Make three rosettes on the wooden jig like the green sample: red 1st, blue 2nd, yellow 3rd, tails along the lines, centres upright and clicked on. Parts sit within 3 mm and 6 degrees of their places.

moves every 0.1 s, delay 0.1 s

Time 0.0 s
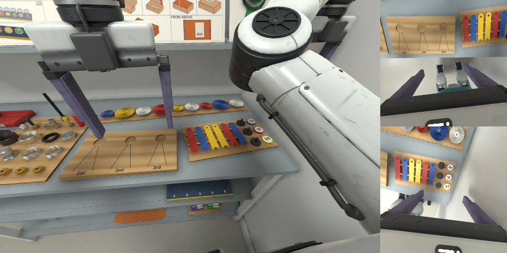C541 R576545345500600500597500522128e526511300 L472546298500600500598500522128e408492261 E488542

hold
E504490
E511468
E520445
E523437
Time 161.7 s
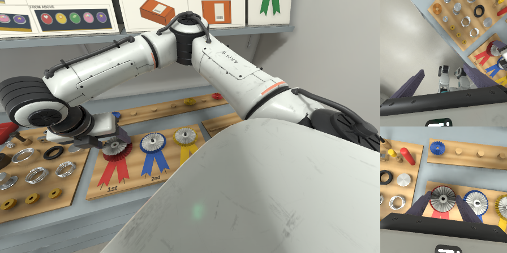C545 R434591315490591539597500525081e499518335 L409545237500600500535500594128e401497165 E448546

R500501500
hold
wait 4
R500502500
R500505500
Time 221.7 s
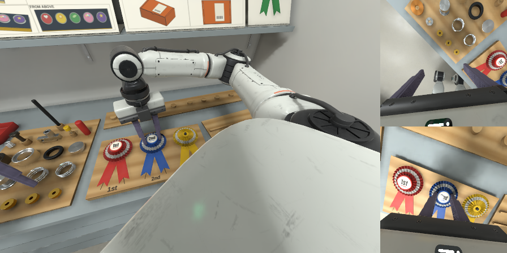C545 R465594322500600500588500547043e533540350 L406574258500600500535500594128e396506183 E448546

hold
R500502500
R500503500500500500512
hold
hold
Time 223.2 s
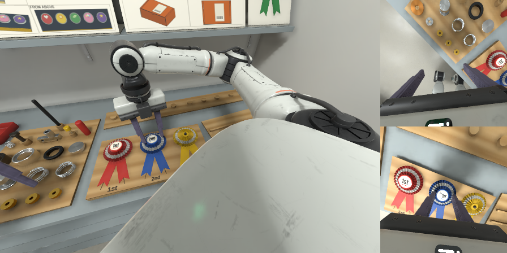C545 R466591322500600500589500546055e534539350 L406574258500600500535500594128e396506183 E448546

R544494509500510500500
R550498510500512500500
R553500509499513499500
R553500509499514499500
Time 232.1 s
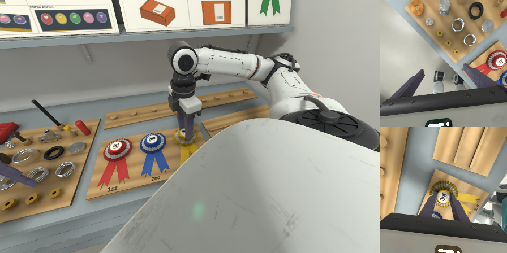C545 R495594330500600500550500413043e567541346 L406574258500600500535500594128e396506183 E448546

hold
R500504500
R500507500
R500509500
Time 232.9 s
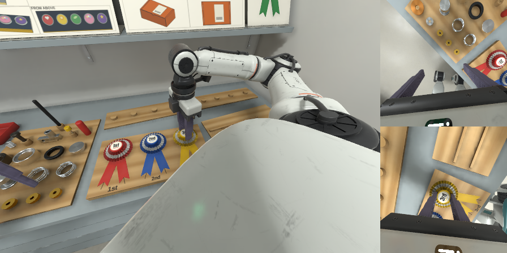C545 R495595330500600500550500413043e567542346 L406574258500600500535500594128e396506184 E448546

R501511500
R501508500
R501503500e499498500
R501500500e500497500
R501498500e499497500
hold
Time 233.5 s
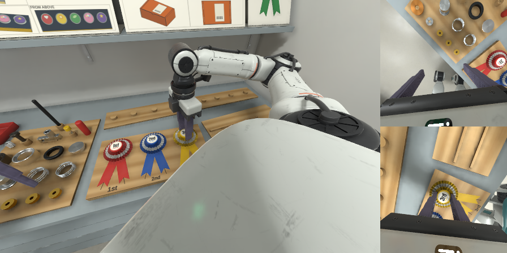C546 R495594330500600500550500413043e567541346 L406574258500600500535500594128e396506183 E448546

R500498500
hold
hold
hold
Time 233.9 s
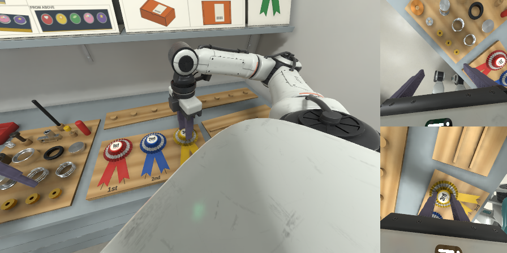C545 R495594330500600500550500413043e567541346 L406574258500600500535500594128e396506183 E448546

R500502500
R500503500500500500511
R500502500
hold
hold
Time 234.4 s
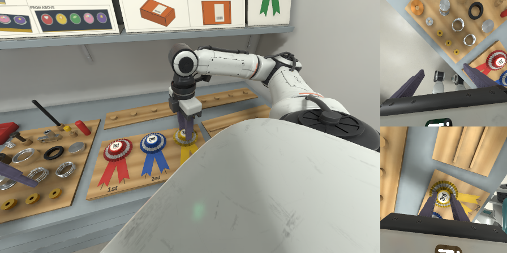C545 R495594330500600500550500413043e567541346 L406574258500600500535500594128e396506183 E448546

hold
hold
R500499500
R500492500
R500483500500499500536
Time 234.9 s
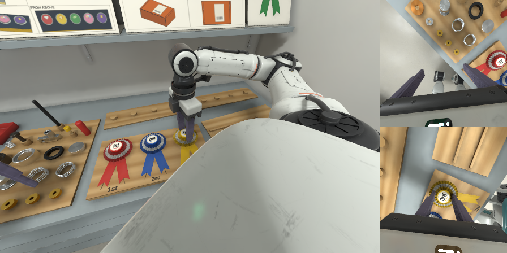C545 R495594330500600500550500413054e567541346 L406574258500600500535500594128e396506183 E448546

R500480501500494500500
R501480502500489500500
R503483503500485500500
R503484504500483500500
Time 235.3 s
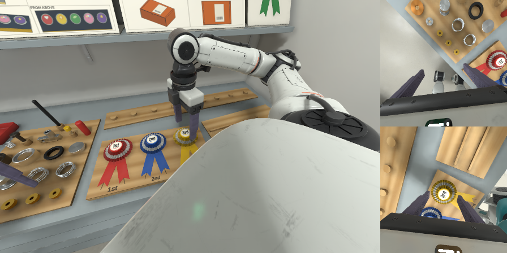C545 R495586330500600500557500418090e566539346 L406574258500600500535500594128e396506183 E448546

R504486505500483499500
R505487507500483500500
R506487508500483500500
R507488508500483500500
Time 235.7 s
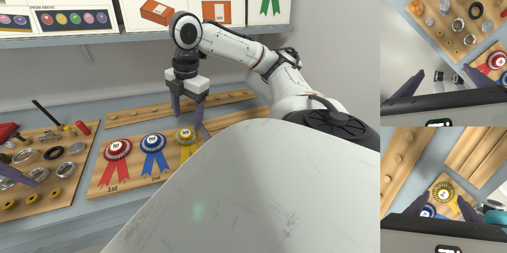C545 R497580332500600500576500435090e567538346 L406574258500600500535500594128e396506183 E448546

R507489509500483500500
R507489509500483500500
R507489509501483500500
R508490510501484500500
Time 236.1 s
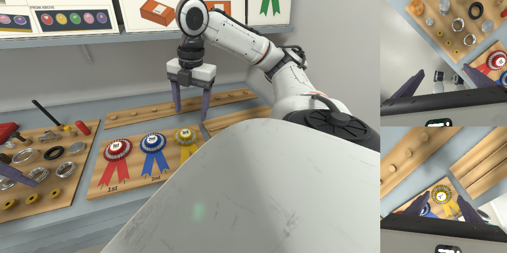C545 R500575336500600499591500458090e569537345 L406574258500600500535500594128e396506183 E448546

R508491510500483499500
R508491510500483499500
R507492509500485500500e506494497 Le500501500
R506493507500488500500e507492496
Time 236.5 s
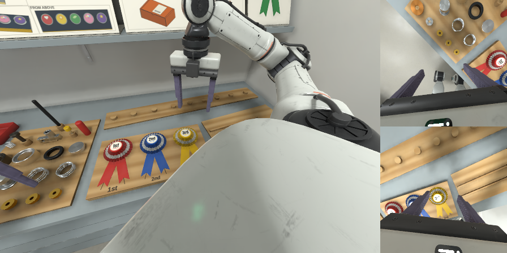C545 R504570340500600500598500482090e571536345 L406574258500600500535500594128e396506183 E448546

R504495505500493500500e504495498
R502497503500496500500e501497499
hold
hold
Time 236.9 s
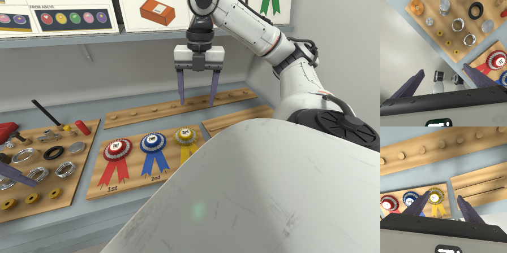C545 R505568343500600499600500495090e573534344 L406574258500600500535500594128e396506183 E448546

hold
hold
hold
hold
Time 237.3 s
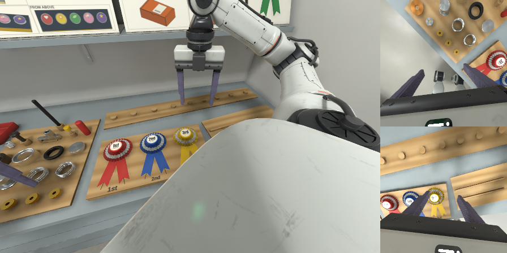C545 R505568343500600500600500495090e573533344 L406574258500600500535500594128e396506183 E448546

hold
hold
hold
hold
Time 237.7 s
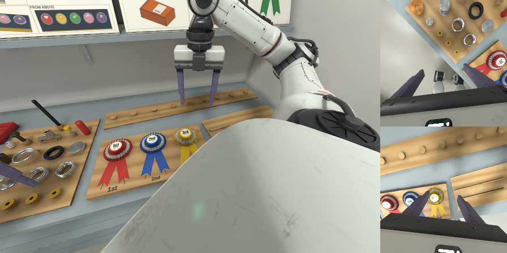C545 R505568343500600500600500495090e573533344 L406574258500600500535500594128e396506183 E448546

done
